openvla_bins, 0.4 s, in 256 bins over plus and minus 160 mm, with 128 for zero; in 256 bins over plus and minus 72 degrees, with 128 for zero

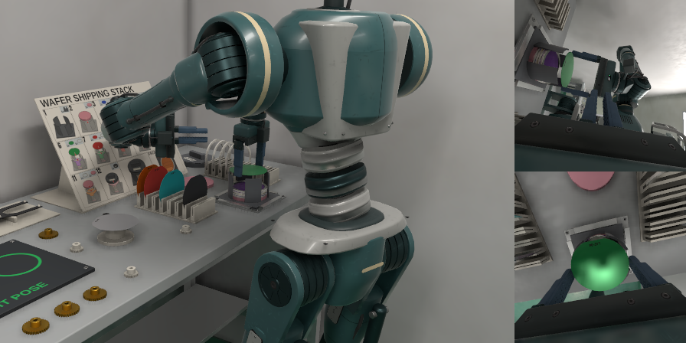R -22 -12 1571, -8 95 32, 50 -24 83, 99. L -140 -94 1538, 100 1 8, 3 -96 -28, 12. Base. Camera 533, 4 -96 -29

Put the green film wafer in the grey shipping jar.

129 137 131 129 129 128 223 128 128 128 128 128 128 28 128 128 128
